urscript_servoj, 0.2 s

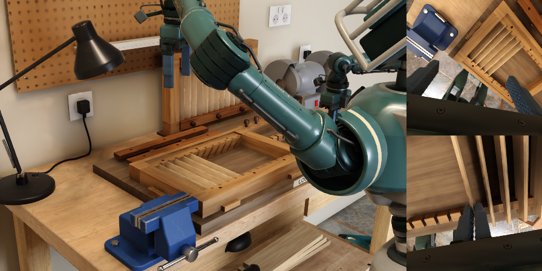R joints 127 69 -121 124 -77 86 -129, 362 -289 94, 0 0 -100, 1 -100 0, 5. L joints 152 46 -125 82 127 -109 59, 421 317 347, 0 0 -100, 50 -87 0, 110. Torso joints 353. Base. Camera -412 1038 621, 67 -65 -36, -69 -72 2
servoj([2.2169, 1.1965, -2.1140, 2.1662, -1.3498, 1.5001, -2.2474]) # right
rq_move(244) # right
servoj([2.6466, 0.7975, -2.1801, 1.4226, 2.2179, -1.9085, 1.0303]) # left
rq_move(0) # left
set_torso([0.353])
set_base([0.000, 0.000, 0.0000])

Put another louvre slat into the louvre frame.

servoj([2.2707, 1.1525, -2.0652, 2.1376, -1.2423, 1.5298, -2.2328]) # right
rq_move(255) # right
servoj([2.6461, 0.7975, -2.1802, 1.4211, 2.2176, -1.9089, 1.0291]) # left
set_base([0.000, 0.000, 0.0001])
